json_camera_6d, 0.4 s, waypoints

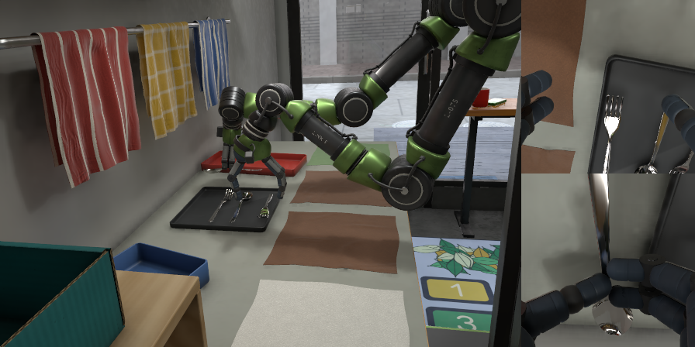R -101 -16 1444, -10 94 34, -4 34 -94, 0, tips 0 -6 129, 12 8 131, -12 7 130. L -3 48 1114, 15 94 31, -98 9 20, 88, tips 0 53 145, 12 -52 147, -12 -52 147. Base. Camera 515, -6 -94 -33
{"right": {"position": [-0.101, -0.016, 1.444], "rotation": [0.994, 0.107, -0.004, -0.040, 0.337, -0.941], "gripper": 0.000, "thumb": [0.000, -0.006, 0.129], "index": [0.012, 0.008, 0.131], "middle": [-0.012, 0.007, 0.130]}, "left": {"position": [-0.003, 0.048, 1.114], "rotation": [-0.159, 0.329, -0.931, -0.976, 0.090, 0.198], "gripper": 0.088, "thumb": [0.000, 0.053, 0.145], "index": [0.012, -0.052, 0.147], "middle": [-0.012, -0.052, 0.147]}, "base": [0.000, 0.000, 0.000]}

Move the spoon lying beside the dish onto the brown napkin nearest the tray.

{"right": {"position": [-0.045, -0.022, 1.429], "rotation": [0.970, 0.022, 0.242, 0.223, 0.313, -0.923], "gripper": 0.000, "thumb": [0.000, -0.004, 0.128], "index": [0.012, 0.006, 0.129], "middle": [-0.012, 0.005, 0.129]}, "left": {"position": [-0.010, 0.050, 1.131], "rotation": [-0.159, 0.329, -0.931, -0.976, 0.090, 0.198], "gripper": 0.050, "thumb": [0.000, 0.031, 0.129], "index": [0.012, -0.031, 0.130], "middle": [-0.012, -0.031, 0.130]}, "base": [0.000, 0.000, 0.000]}
